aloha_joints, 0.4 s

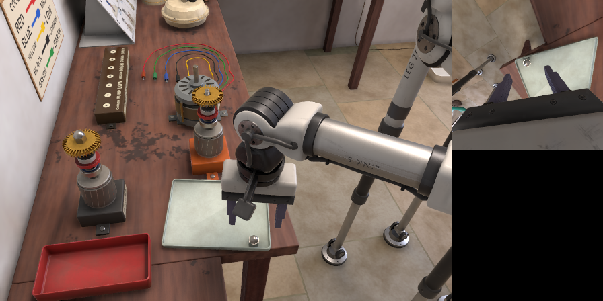R joints -74 93 96 128 91 84 -119, 611 72 77, -1 0 -100, 92 -40 -1, 68. Torso joints 558. Camera 785 413 609, -24 -68 -70, -95 32 1
[-1.298, 1.625, 1.678, 2.227, 1.584, 1.460, -2.083, 0.62, 0.558]

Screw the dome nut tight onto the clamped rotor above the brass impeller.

[-1.305, 1.598, 1.729, 2.222, 1.639, 1.426, -2.076, 0.62, 0.558]
